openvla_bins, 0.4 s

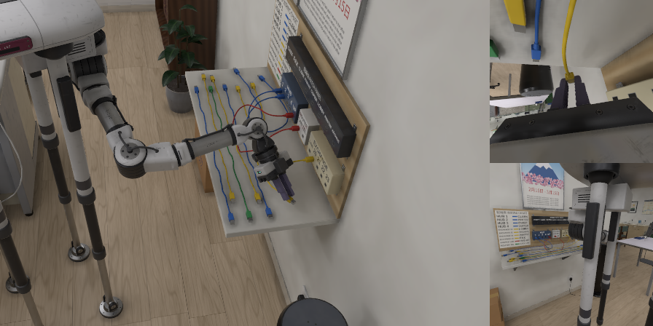R 129 95 1538, 45 88 17, 69 -46 55, 14. Base. Camera 1988, 8 -72 -69

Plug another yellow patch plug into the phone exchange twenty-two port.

137 115 126 132 88 88 0 128 128 128
